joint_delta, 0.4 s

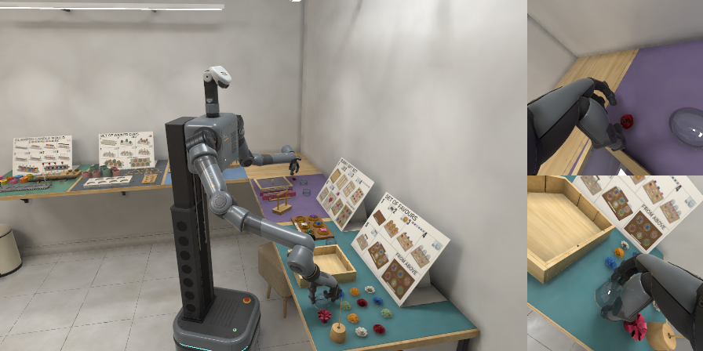R joints 28 40 -9 50 71 -55 -53, 621 -462 32, -1 -1 -100, 86 51 -1, 56, tips 17 11 124, 27 83 125, 6 83 125, -13 40 66. L joints -2 31 35 68 -1 -58 48, 327 761 48, 0 0 -100, -16 -99 0, 22, tips 17 -20 108, 26 -72 109, 6 -44 74, -13 -40 66. Torso joints 786. Base. Camera 652 -1449 871, -23 91 -35, 97 24 -1

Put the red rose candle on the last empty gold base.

R501497500492501507491474t501528495i499485498m500486497r500500498 L500500500500500500500501t500500499i500500500m500500500r500500500 B500500500
